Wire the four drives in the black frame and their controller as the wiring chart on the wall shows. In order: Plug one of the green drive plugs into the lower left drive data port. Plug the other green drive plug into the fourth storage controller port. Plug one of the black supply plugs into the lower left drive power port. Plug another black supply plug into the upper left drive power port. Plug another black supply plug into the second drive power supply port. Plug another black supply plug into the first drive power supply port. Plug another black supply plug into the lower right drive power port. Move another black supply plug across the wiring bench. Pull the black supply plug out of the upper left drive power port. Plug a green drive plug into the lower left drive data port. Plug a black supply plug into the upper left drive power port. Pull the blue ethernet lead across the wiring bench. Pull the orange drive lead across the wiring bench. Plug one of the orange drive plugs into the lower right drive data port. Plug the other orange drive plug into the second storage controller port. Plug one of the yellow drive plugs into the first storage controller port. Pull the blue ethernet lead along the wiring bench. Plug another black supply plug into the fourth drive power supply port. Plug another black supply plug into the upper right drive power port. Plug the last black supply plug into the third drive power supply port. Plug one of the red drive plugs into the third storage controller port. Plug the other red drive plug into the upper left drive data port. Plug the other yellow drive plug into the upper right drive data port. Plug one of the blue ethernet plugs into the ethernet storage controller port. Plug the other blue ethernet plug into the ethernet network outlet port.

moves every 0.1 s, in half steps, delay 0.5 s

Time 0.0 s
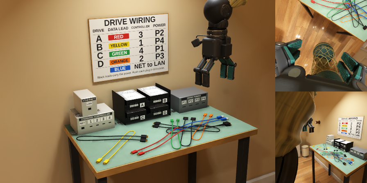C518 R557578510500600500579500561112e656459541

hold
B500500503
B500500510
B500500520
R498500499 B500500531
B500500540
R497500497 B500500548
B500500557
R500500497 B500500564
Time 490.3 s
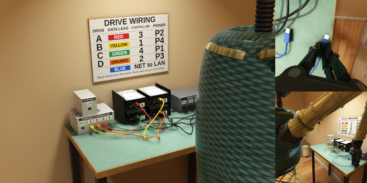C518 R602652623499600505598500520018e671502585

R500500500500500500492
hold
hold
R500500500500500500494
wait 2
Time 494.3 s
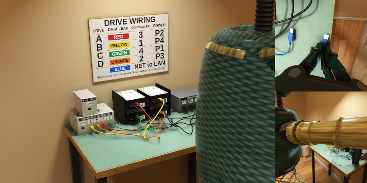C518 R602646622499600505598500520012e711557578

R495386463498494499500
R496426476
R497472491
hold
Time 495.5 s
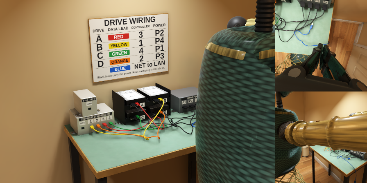C518 R602603609498600506597500526004e717555571

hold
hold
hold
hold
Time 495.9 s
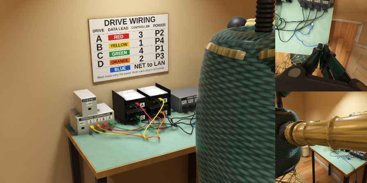C518 R602603609498600506597500526004e717555571

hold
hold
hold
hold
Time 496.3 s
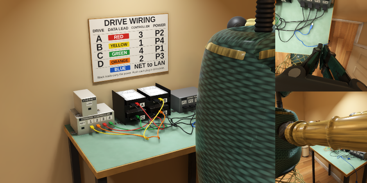C518 R602603609498600506597500526004e717555571

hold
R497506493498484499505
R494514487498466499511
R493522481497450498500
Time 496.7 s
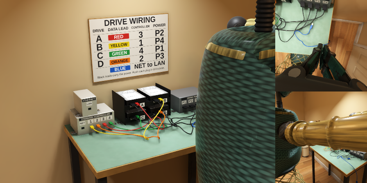C518 R602603609498600506597500526004e717555571

R492526476495438497506
R490530475495432497500
R489530476497432498505
R489532476498432496500
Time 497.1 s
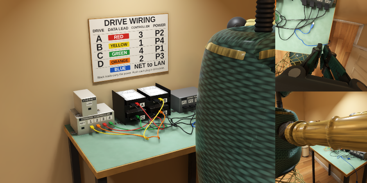C518 R601604608498600505594500534011e717555571

R488532478498434496504
R487534480498432496500
R488536482498432496500
R485540486501432496500e477492521
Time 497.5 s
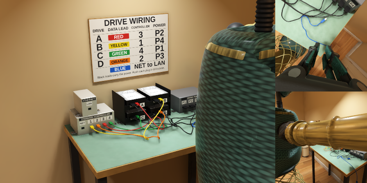C518 R600610604499600501569500573023e716555572

R480546490501432496500e476494525
R479558491501434498500e472494525
R478568493501436498497e474490526
R484570495500450500500e476498522
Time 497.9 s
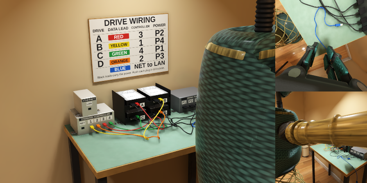C518 R597617599502600499524500597029e714553574

R491564496500468500500e478504519
R494548498502484501500e487506513
R497532498502492501500
R498514499
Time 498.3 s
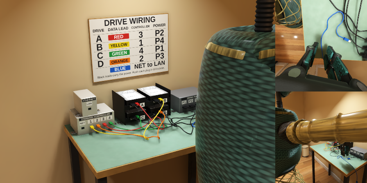C518 R593629597505600501474500597029e709551580

R500502500500500500474
hold
hold
hold
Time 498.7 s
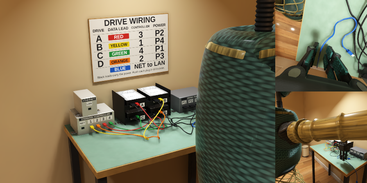C518 R591642597505600502454500589026e703551584

hold
hold
hold
hold
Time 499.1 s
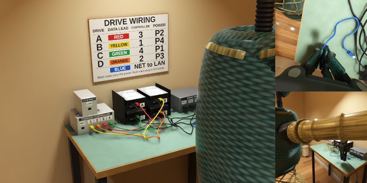C518 R591643597505600502453500588003e703551585

hold
R509472504
R522442507
R536414511
R544396517
R548386522
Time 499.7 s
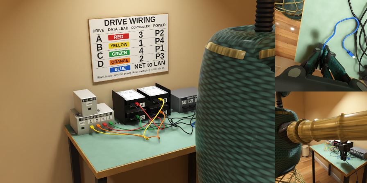C518 R591643597505600502453500588003e703551585

R548386522499498497500
R540384519
R529378514499496497500
R514376504499494497500
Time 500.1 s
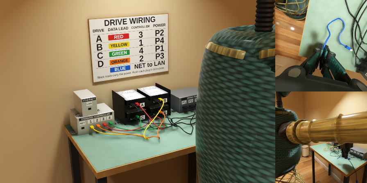C518 R596632598504600503453500588003e710553578

R498374496499492497500e483456511
R475378486499490497500
R455386478498484499500
R432400465500478500500
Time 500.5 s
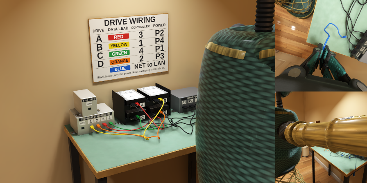C518 R606607603504600503452499588003e719558569

R414422456500474500500
R400442449500468500500e424400532
R391460448498466499500e419406533
R386472447497466501500e410410532
